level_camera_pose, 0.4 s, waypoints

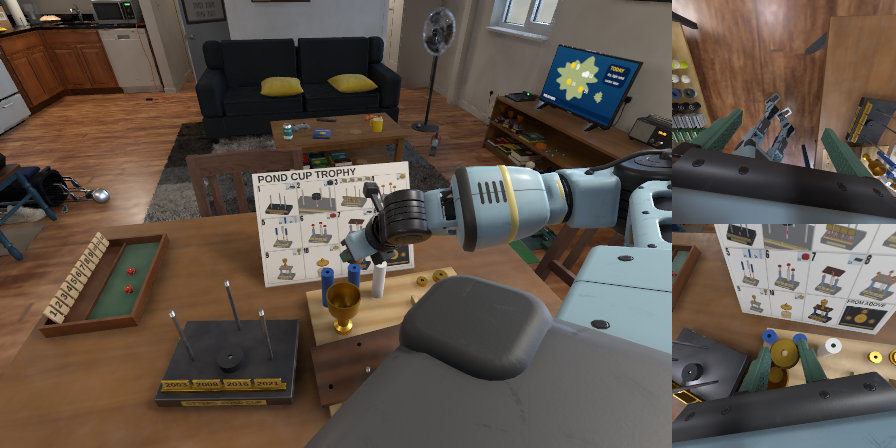R 39 461 517, -34 79 50, 83 0 56, 38. L -350 214 -111, -1 100 -1, 7 1 100, 110. Base. Head -46 37. Camera 1414, 0 60 80, 100 0 0
R510615379466579550583500556038 L412554222499600499507501600110 B500500500 E500500

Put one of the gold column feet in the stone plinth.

R476609365478579557593500536028
